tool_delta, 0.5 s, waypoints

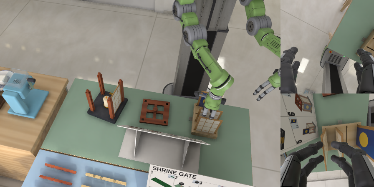R 337 1036 650, -1 100 2, 30 -1 95, 16, tips 18 -16 147, 18 16 146, -18 16 147, -18 -16 146. L 675 1021 757, 0 100 0, -97 0 -23, 126, tips 18 74 147, 18 -74 147, -18 -74 147, -18 74 147. Base. Camera 2031, 0 80 59, 100 0 0

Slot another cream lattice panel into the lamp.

R482499506501499490501t500501500i500501500m500500500r500500500 L499500500 B500500500
